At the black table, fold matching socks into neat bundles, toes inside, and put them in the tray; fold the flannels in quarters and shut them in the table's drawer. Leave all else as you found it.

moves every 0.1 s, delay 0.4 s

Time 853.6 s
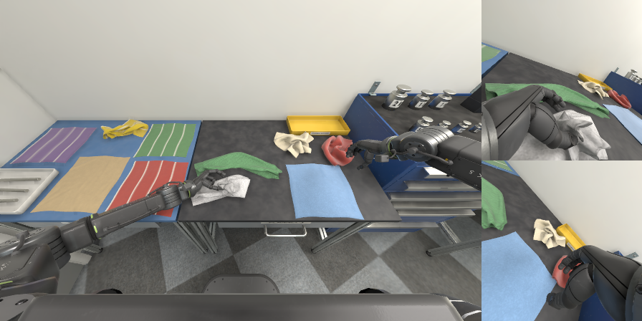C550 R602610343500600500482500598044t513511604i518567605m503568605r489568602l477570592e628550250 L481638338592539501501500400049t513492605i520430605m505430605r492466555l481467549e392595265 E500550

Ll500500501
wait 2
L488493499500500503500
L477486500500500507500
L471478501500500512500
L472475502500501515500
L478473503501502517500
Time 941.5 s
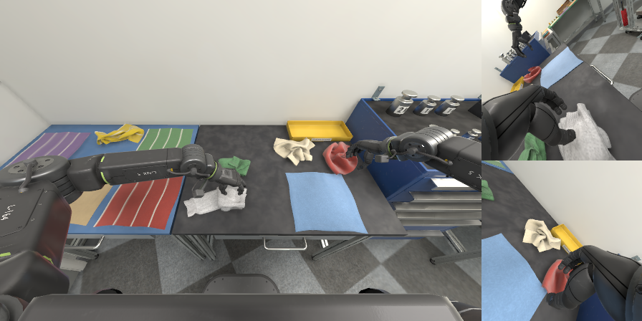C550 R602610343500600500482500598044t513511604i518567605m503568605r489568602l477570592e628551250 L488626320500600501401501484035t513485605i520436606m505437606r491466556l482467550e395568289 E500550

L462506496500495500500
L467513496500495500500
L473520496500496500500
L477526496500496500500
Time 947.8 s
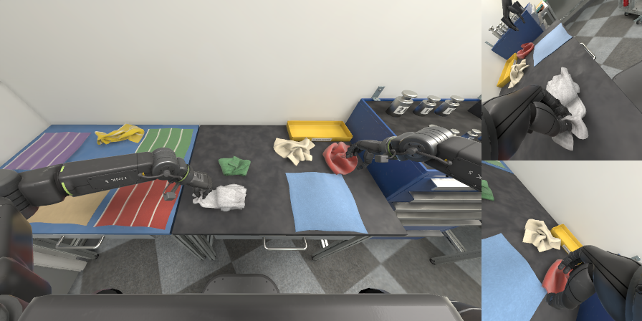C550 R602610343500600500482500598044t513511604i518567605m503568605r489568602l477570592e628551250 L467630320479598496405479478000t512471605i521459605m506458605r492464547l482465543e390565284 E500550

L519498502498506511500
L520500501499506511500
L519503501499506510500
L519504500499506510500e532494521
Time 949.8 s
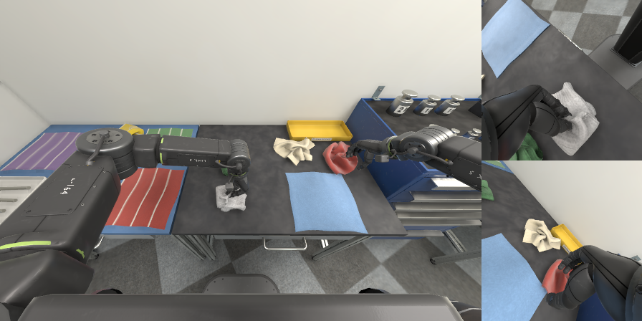C550 R601610343500600500482500598044t513511604i518567605m503568605r489568602l477570592e628551250 L490633322440580500420440500000t513471605i521459605m506458605r492464547l482465542e428565309 E500550

L505505499e503499501
L502503499
hold
hold
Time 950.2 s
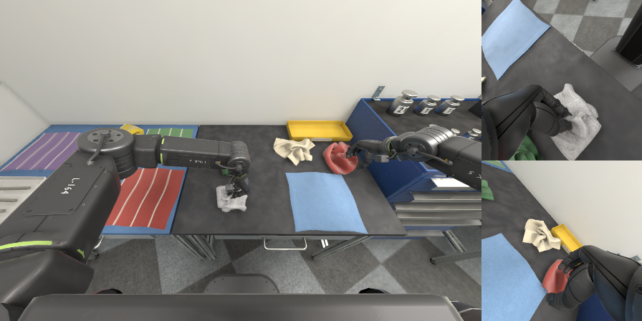C550 R601610343500600500482500598044t513511604i518567605m503568605r489568602l477570592e628551250 L493636322444583500417444500000t513471605i521459605m506458605r492464547l482465542e429565309 E500550

hold
L499500499500500497500t501483494i497505498m499505497r500500501l500500501
L499499499500500495500t501495497i499495500m500494499r500502502
L500499499500500494500t500509499i501484501m500483500r500501504l501502504
L501499499500501493500t500515499i500483500m500481500r500501505l501502506
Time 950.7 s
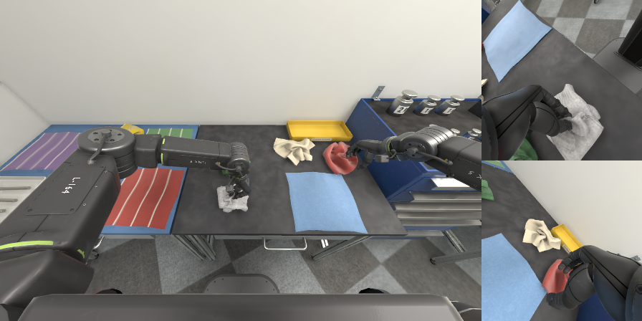C550 R601610343500600500482500598044t513511604i518567605m503568605r489568602l477570592e628551250 L493637322445584500416445501000t513471605i521459605m506458605r492464547l482465542e429564309 E500550

L502500499500501493500t500517500i500481499m500484500r500501504
L502500499500500493500t500509500i499489499m500492500r500500502
L502500499500500493500i500495500r500500502
L503500499500500493500l500500501
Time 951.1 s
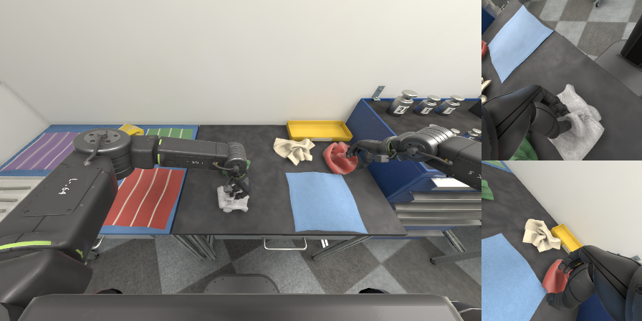C550 R602610343500600500482500598044t513511604i518567605m503568605r489568602l477570592e628551250 L494637322450587500413450501018t513476604i521447606m506444605r492465551l482467546e426565308 E500550

L504501499500500491500r500500502
L505501499500500489500
L506501499500500487500
L507501499500500486500r500501501
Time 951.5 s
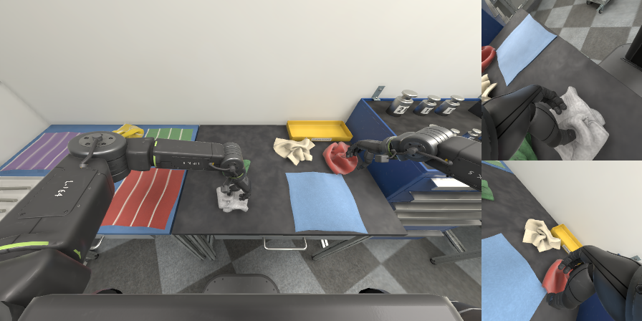C550 R602610343500600500482500598044t513511604i518567605m503568605r489568602l477570592e628551250 L495637322457590501410457501036t513485604i520437605m506436605r492466554l482467549e424566307 E500550

L508501499500500486500
L509501499500500487500
L510502499500500487500
L512502499500500488500
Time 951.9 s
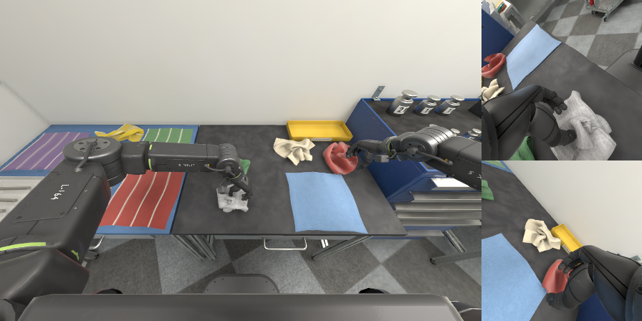C550 R602610343500600500482500598044t513511604i518567605m503568605r489568602l477570592e628551250 L498637322469595500405469501036t513485604i520437605m506436605r492466555l482467550e420569305 E500550

L513503499500500488500
L514502499500500488500
L515503499500500488500
L515502499500500489500
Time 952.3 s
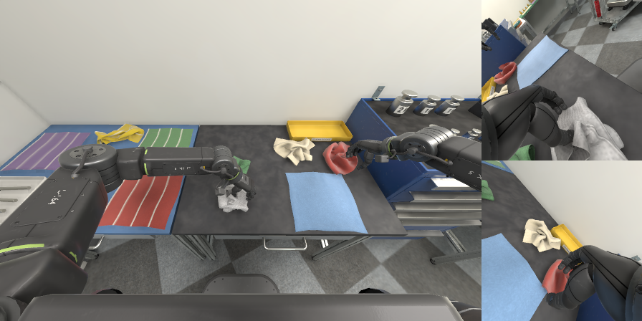C550 R602610343500600500482500598044t513511604i518567605m503568605r489568602l477570592e628551250 L502638322485599500401485501036t513485604i520437605m506436605r492467556l482467550e418573303 E500550

L511502499500500492500
hold
hold
hold
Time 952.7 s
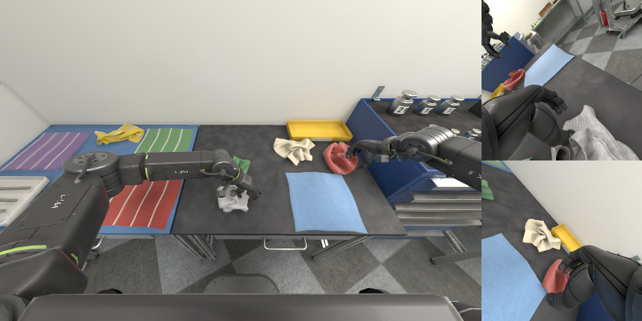C550 R602610343500600500482500598044t513511604i518567605m503568605r489568602l477570592e628551250 L508639322497600500400497501036t513485604i520437605m506436605r492467556l482467550e418577301 E500550

hold
L500488500500498500500
L501477501500497500500e499486505
L501468504500496500500
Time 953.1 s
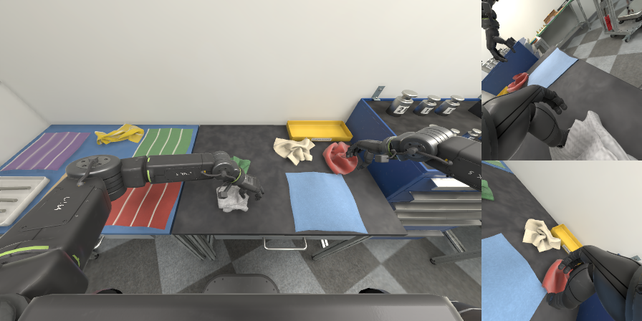C550 R602610343500600500482500598044t513511604i518567605m503568605r489568602l477570592e628551250 L509640322500600500400500501036t513485604i520437605m506436605r492467556l482467550e418578301 E500550

L500466507500495500500
L496471512500493500500
L491477516500491500500
L482483522500489500500
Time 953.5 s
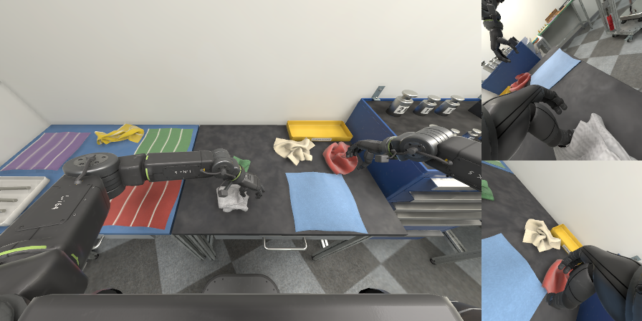C550 R602610343500600500482500598044t513511604i518567605m503568605r489568602l477570592e628551250 L509633323500600500400500498036t513485604i520437605m506436605r492467556l482467550e417574302 E500550

L474487526500489500500
L465491530500489500500
L461493532500490500500
L460495531500491500500
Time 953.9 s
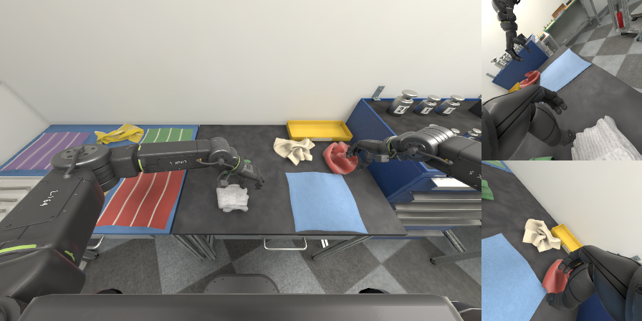C550 R602610343500600500482500598044t513511604i518567605m503568605r489568602l477570592e628551250 L507626328500600500401500490036t513485604i520437605m506436605r492467556l482467550e415570302 E500550

L463497528500492500500
L474498519
hold
hold
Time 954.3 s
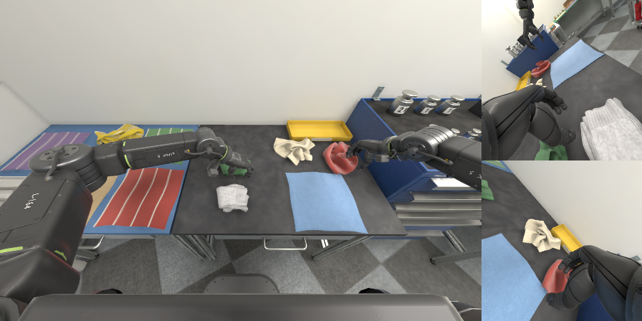C550 R602610343500600500482500598044t513511604i518567605m503568605r489568602l477570592e628551250 L494623339500600500403500477036t513485604i520437605m506436605r492467556l482467550e409568299 E500550

hold
hold
L491500503t500495500i500504500m500505500
L482500506500501500500i499503500m500502500r500500499
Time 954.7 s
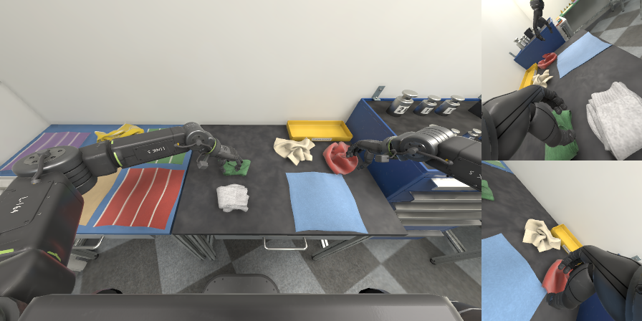C550 R602610343500600500482500598044t513511604i518567605m503568605r489568602l477570592e628551250 L490623343500600499404500474036t513485604i520437605m506436605r492467556l482467550e406568298 E500550

L475501509t500499500i500502500r500499500
L472501511501502500500t500499500i500502500m500501500
L472503512501502500500t500494499i500504499m500504499r500500499l500500499
L474504512500503500500t500499500i500501500m500501500r500501500l500500501
L476506513500503500500t500494499i499503499m500503499r500500499l500500499
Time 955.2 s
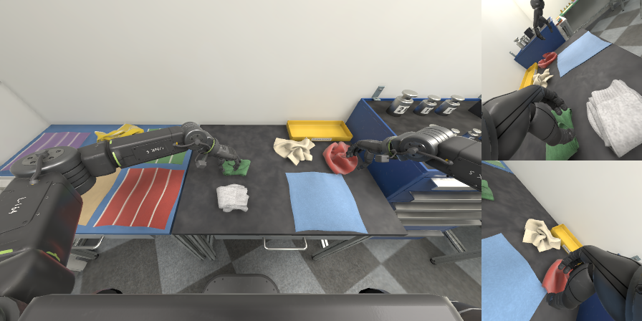C550 R602610343500600500482500598044t513511604i518567605m503568605r489568602l477570592e628551250 L485623345500600500403500474029t513481604i520440605m506439605r492466555l482467550e404568297 E500550

L478506514500503500500t500502501i500499501m500500501r500500501l500500501
L481508514500503500500i500499500
L484509515500503500500
L489511516t500501500
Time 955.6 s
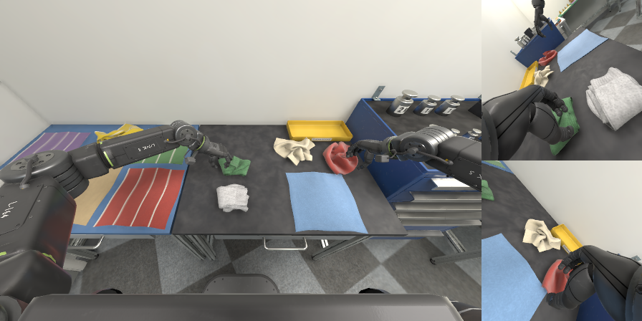C550 R602610343500600500482500598044t513511604i518567605m503568605r489568602l477570592e628551250 L477624349500600500403500477024t513479604i520442605m506441605r492467555l482467550e402569295 E500550

L493512517500502500500
L499518519
L505523519501501500500
L511524517
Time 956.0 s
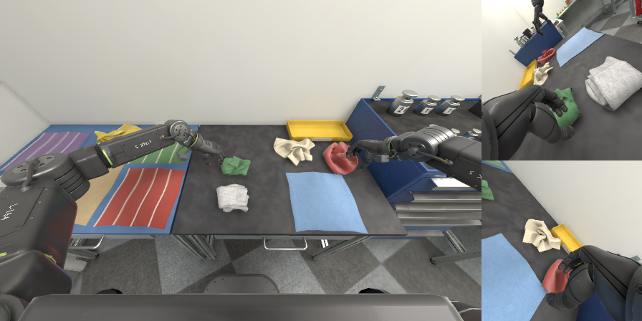C550 R602610343500600500482500598044t513511604i518567605m503568605r489568602l477570592e629551250 L472627353500600499402500480026t513480605i520441605m506441606r492466556l482467550e403571295 E500550

L515520512
L522513507
L528508502
L534503500
